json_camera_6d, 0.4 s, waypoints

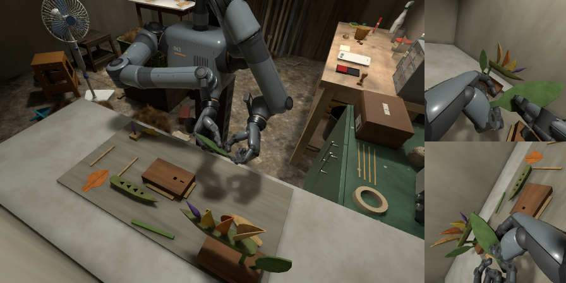R 12 15 654, 53 74 -42, -74 64 19, 0, tips 17 38 123, 24 53 125, 6 52 124, -13 42 57. L 54 49 673, -82 56 13, -38 -68 63, 14, tips 17 -25 108, 26 -67 109, 6 -44 75, -13 -40 66. Base. Camera 691, 4 -70 -71
{"right": {"position": [0.012, 0.015, 0.654], "rotation": [-0.410, -0.205, -0.889, -0.741, 0.643, 0.193], "gripper": 0.000, "thumb": [0.017, 0.038, 0.123], "index": [0.024, 0.053, 0.125], "middle": [0.006, 0.052, 0.124], "ring": [-0.013, 0.042, 0.057]}, "left": {"position": [0.054, 0.049, 0.673], "rotation": [-0.439, -0.463, -0.770, -0.376, -0.683, 0.626], "gripper": 0.014, "thumb": [0.017, -0.025, 0.108], "index": [0.026, -0.067, 0.109], "middle": [0.006, -0.044, 0.075], "ring": [-0.013, -0.040, 0.066]}, "base": [0.000, 0.000, 0.000]}

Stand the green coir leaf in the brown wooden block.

{"right": {"position": [0.012, 0.015, 0.654], "rotation": [-0.409, -0.205, -0.889, -0.741, 0.644, 0.193], "gripper": 0.000, "thumb": [0.019, 0.056, 0.115], "index": [0.023, 0.042, 0.120], "middle": [0.006, 0.045, 0.119], "ring": [-0.013, 0.041, 0.057]}, "left": {"position": [0.062, 0.044, 0.672], "rotation": [-0.439, -0.463, -0.770, -0.376, -0.683, 0.626], "gripper": 0.014, "thumb": [0.017, -0.025, 0.108], "index": [0.026, -0.068, 0.109], "middle": [0.006, -0.044, 0.075], "ring": [-0.013, -0.040, 0.066]}, "base": [0.000, 0.000, 0.000]}
